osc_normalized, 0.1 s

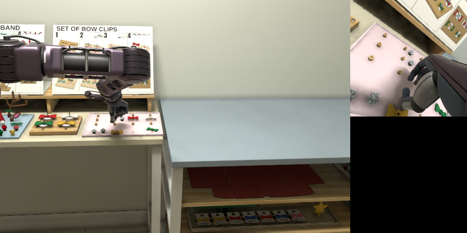R 490 -228 40, -1 0 -100, 99 15 -1, 8, tips 14 23 90, 15 53 90, 5 36 62, -8 34 55, -18 33 50. Base. Camera -618 -817 578, 88 28 -38, 31 -95 3

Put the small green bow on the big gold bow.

[0.046, -0.138, -0.013, 0.008, -0.002, -0.063, 0.76, 0.000, 0.000, 0.000, -0.004, 0.015, 0.001, 0.000, -0.006, 0.003, 0.000, 0.000, 0.009, 0.000, 0.000, 0.000, 0.000, 0.000, 0.000]
